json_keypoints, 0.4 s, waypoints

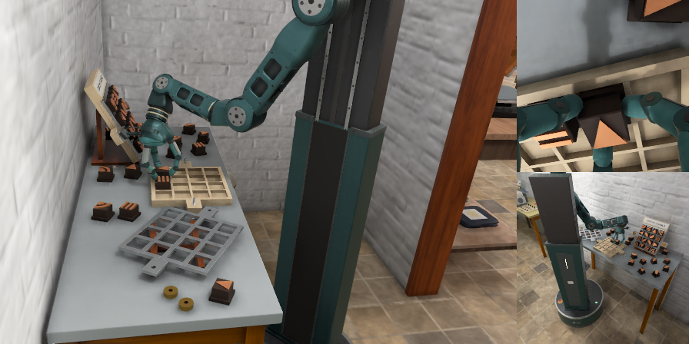R 187 -391 46, -9 13 -99, -99 -10 8, 39, tips 0 -29 152, 24 14 152, -23 13 151. Base. Camera 1059 562 637, -75 -52 -41, -60 79 9
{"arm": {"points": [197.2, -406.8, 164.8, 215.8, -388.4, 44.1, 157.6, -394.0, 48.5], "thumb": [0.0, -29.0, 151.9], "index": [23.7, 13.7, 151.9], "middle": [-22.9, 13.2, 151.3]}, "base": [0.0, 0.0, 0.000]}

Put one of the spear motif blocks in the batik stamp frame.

{"arm": {"points": [197.2, -406.9, 155.3, 208.2, -389.2, 35.2, 165.0, -393.4, 38.5], "thumb": [0.0, -20.5, 149.3], "index": [14.7, 6.7, 147.8], "middle": [-15.6, 11.0, 149.0]}, "base": [0.3, 0.0, 0.000]}
